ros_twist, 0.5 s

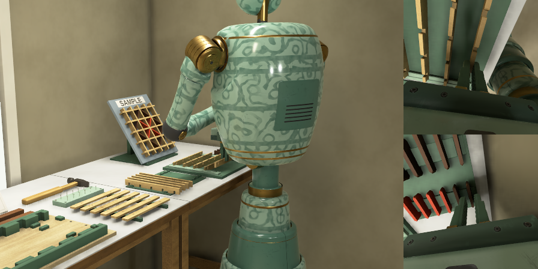R 484 -292 46, 4 -8 -100, 47 -88 9, 16. L 269 -3 56, 0 1 -100, -88 -48 0, 6. Base. Camera -1448 1177 569, 83 -52 -20, -53 -85 0

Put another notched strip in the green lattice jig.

right_twist: {linear: {x: 0.000, y: 0.000, z: 0.000}, angular: {x: 0.00, y: 0.00, z: 0.00}}
right_gripper: {position: 0.016}
left_twist: {linear: {x: -0.001, y: -0.001, z: -0.019}, angular: {x: 0.00, y: 0.00, z: 0.00}}
left_gripper: {position: 0.000}
cmd_vel: {linear: {x: 0.000, y: 0.000}, angular: {z: 0.000}}
